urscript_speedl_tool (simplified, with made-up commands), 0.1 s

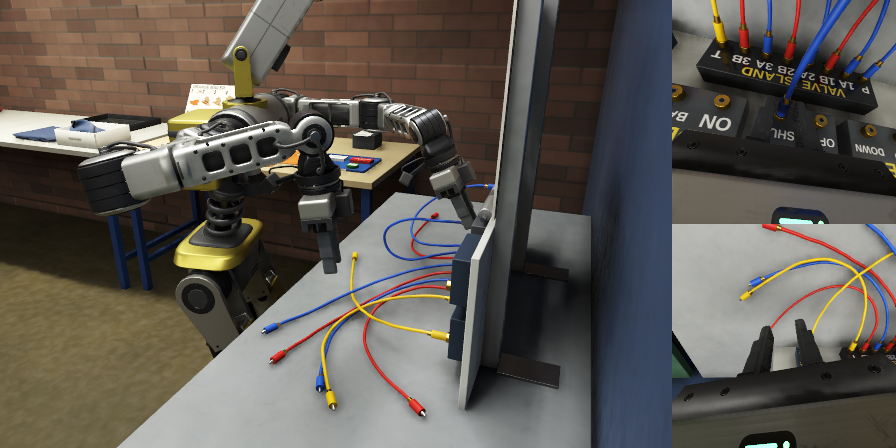R -11 363 753, 13 99 -2, 16 -1 99, 29. L 268 390 992, 43 88 -20, 42 0 91, 24. Base. Camera 569, -1 37 93, 100 1 0

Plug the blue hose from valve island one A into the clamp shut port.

right: speedl(in_tool([0.000, 0.000, 0.000, 0.00, 0.00, 0.00]), a=5)
right: rq_move(189)
left: speedl(in_tool([0.000, 0.000, 0.000, 0.00, 0.00, 0.00]), a=5)
left: rq_move(190)
set_base([-0.003, 0.002, 0.00])
